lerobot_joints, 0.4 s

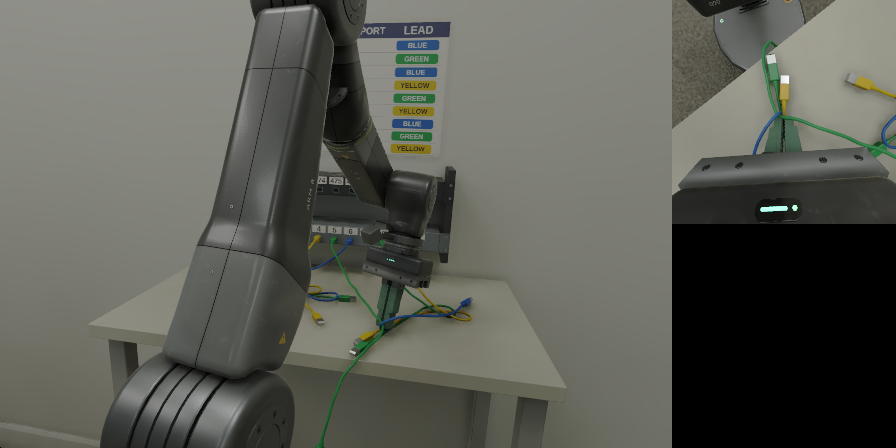R joints -8 32 90 6 71 -163, 472 16 826, -24 7 -97, 20 98 2, 3. Torso joints 312. Base. Camera -145 -244 1144, 84 50 -22, 51 -86 3
{"j1.pos": -8.0, "j2.pos": 32.2, "j3.pos": 90.1, "j4.pos": 6.2, "j5.pos": 71.1, "j6.pos": -163.2, "grip.pos": 3, "t1.pos": 312.4, "forward.pos": 0.0, "left.pos": 0.0, "turn_left.pos": 0.0}

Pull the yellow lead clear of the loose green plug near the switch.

{"j1.pos": -8.0, "j2.pos": 32.2, "j3.pos": 90.1, "j4.pos": 6.1, "j5.pos": 71.2, "j6.pos": -163.2, "grip.pos": 0, "t1.pos": 312.4, "forward.pos": -0.1, "left.pos": 0.0, "turn_left.pos": 0.0}
